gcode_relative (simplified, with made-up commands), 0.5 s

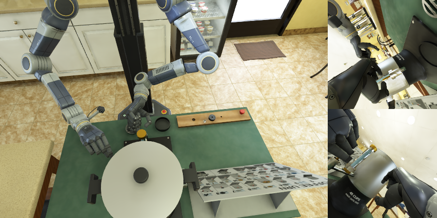R 569 -81 186, 68 41 -61, 40 49 77, 27, tips 15 18 124, 15 76 125, 6 43 74, -10 40 66, -22 39 60. L 473 54 180, 87 45 -19, -45 89 -1, 10, tips 18 -30 106, 18 -65 108, 6 -43 74, -10 -41 65, -21 -40 58. Base. Camera 830 113 807, -59 4 -81, 10 100 -2

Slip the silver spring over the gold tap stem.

T1 G91 G1 X0.0 Y0.5 Z0.1 A0.0 B0.0 C0.0 S26.5
T2 G91 G1 X-34.2 Y52.2 Z7.2 A-4.4 B8.6 C-13.8 S9.8
T2 M100 (ring) 0.0 1.1 1.0
